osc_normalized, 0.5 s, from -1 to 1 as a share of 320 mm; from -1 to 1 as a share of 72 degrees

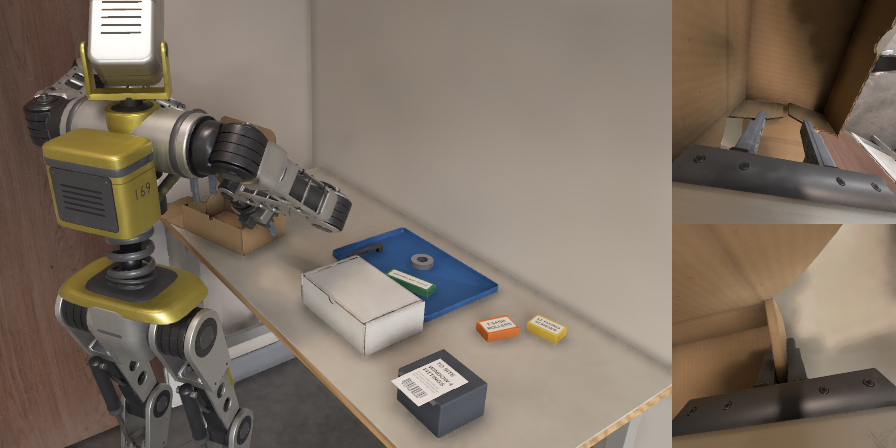R 437 -71 31, 55 -17 -82, -28 -96 1, 9. L 475 152 82, 1 0 -100, -95 31 -1, 48. Base. Camera -962 -825 865, 82 33 -46, 38 -93 1

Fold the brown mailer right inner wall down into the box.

[-0.006, -0.031, -0.009, -0.165, 0.047, 0.000, 0.81, 0.000, 0.000, 0.000, 0.000, 0.000, 0.000, 0.12, 0.000, 0.000, 0.000]
